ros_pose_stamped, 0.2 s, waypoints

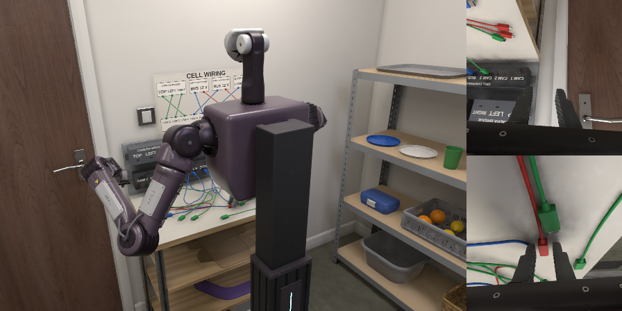R 413 -115 20, -5 53 -85, -100 -8 0, 23. L 487 368 209, 74 -18 -64, 23 97 0, 31. Base. Camera -787 538 792, 82 -45 -36, -49 -87 -2
right_pose: {position: {x: 0.4134, y: -0.1149, z: 0.0197}, orientation: {x: -0.707, y: 0.650, z: 0.206, w: 0.187}}
right_gripper: {position: 0.0227}
left_pose: {position: {x: 0.4874, y: 0.3677, z: 0.2087}, orientation: {x: 0.104, y: 0.901, z: -0.051, w: 0.419}}
left_gripper: {position: 0.0307}
base: {forward: 0.0000, left: 0.0000, turn_left: 0.000}

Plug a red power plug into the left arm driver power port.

right_pose: {position: {x: 0.4135, y: -0.1150, z: 0.0198}, orientation: {x: -0.707, y: 0.650, z: 0.206, w: 0.187}}
right_gripper: {position: 0.0000}
left_pose: {position: {x: 0.4875, y: 0.3676, z: 0.2087}, orientation: {x: 0.104, y: 0.901, z: -0.051, w: 0.419}}
base: {forward: -0.0001, left: 0.0000, turn_left: 0.000}
